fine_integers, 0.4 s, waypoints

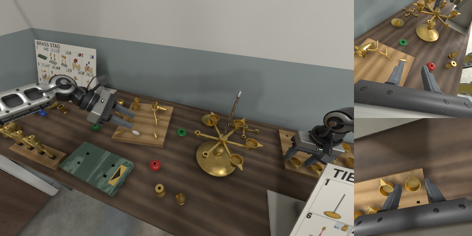R 444 -386 46, 0 0 -100, 21 98 0, 56. L 453 226 158, 14 -74 -66, -98 -19 0, 42. Base. Head 8 45. Camera 121 11 528, 70 10 -71, 14 -99 0
44385,-38594,4571,3248,31232,12,5638,45283,22594,15798,18946,-15702,8665,4161,0,0,0,1394,7868

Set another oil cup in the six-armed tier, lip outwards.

44384,-38637,3590,3252,31212,15,5638,45273,22605,15800,18946,-15701,8668,4161,0,-3,-2,1402,7867
